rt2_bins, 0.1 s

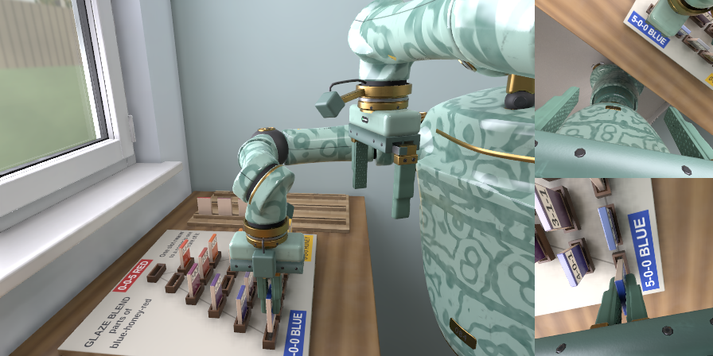R 477 -78 81, -1 0 -100, -91 42 1, 7. L 329 -14 275, 0 0 -100, -7 -100 0, 110. Base. Camera 611 428 466, -25 -92 -31, -96 28 -4

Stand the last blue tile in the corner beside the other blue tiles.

0 130 128 125 128 128 128 254 128 128 128 128 128 128 0 128 128 128
